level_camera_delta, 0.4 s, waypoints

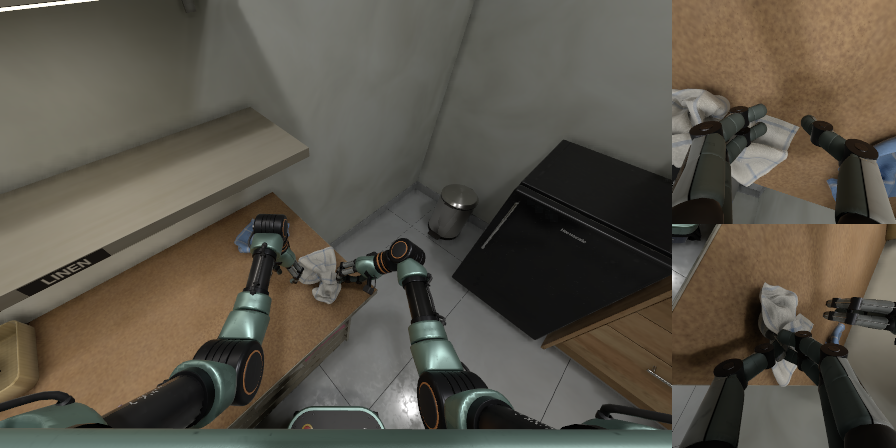R 18 712 379, -70 71 10, -70 -71 10, 0, tips 0 -7 145, 12 1 145, -12 4 146. L -159 728 400, 1 100 -1, -91 2 40, 38, tips 0 28 145, 12 -27 146, -12 -27 147. Base. Head 0 50. Camera 1593, 0 77 64, 100 0 0

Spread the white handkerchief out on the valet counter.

R500500500500501500500t500525485i500484491m500482490 L520515520500508500499t500500500i500500500m500500500 B500500500
